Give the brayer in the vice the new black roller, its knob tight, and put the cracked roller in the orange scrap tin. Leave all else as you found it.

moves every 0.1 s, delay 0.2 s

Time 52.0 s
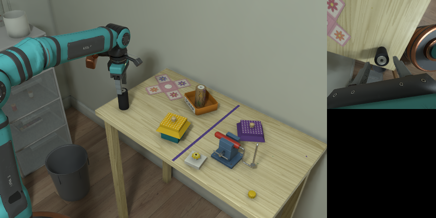C540 R457708536500600500480500402063

R499514499
R500508499
hold
hold
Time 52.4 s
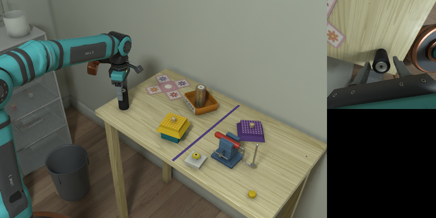C540 R457715536500600500480500402063

hold
R499498499500500500472
hold
hold
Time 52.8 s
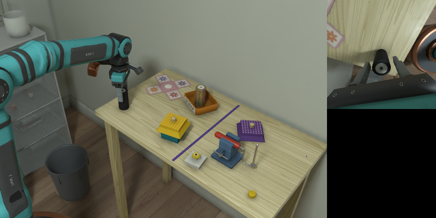C540 R457715536500600500480500402053

hold
R500497499
R500489499
R500478499
R500461499
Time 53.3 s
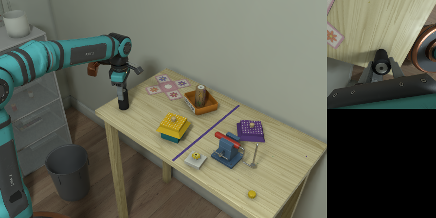C540 R457715536500600500480500402043

R500447499
R502440496
R507441493
R519449484
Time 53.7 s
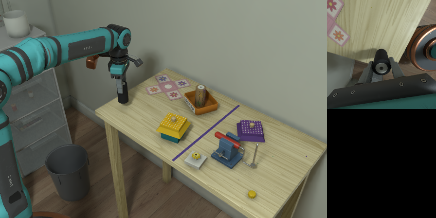C540 R457698536500600500480500402043

R532458474
R542468466
R546476462
R548482461
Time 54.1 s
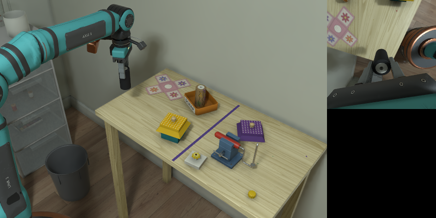C540 R465684530499600500480500402043

R549487460
R550489460
R551491459
R551493459
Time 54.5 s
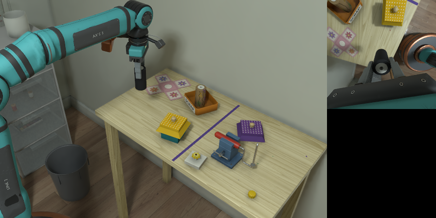C540 R482677516499600500480500402043

R551494459
R550495459
R550496459
R550497459
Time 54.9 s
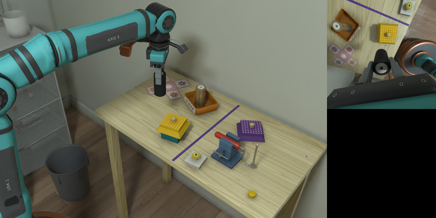C540 R500675501499600500480500402043

R551497460
R551498460
R551499460
R550499459
